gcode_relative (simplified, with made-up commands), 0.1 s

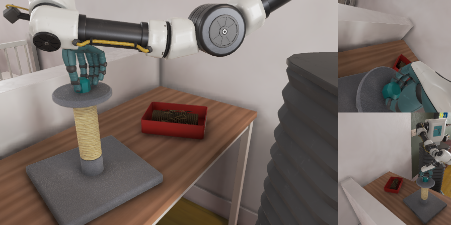R 585 -257 296, 1 0 -100, -27 -96 0, 30, tips 14 24 124, 21 70 126, 3 68 125, -13 64 122, -28 65 110. Base. Camera 455 419 536, -12 -89 -44, -99 12 1

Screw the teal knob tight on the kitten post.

G91 G1 X0.0 Y0.0 Z0.0 A0.0 B0.3 C3.2 S31.6
M100 (thumb) -0.9 -4.3 0.6
M100 (index) 0.1 3.2 0.6
M100 (middle) -0.2 2.5 0.5
M100 (ring) 0.0 2.6 0.0
M100 (little) -0.1 2.6 0.0
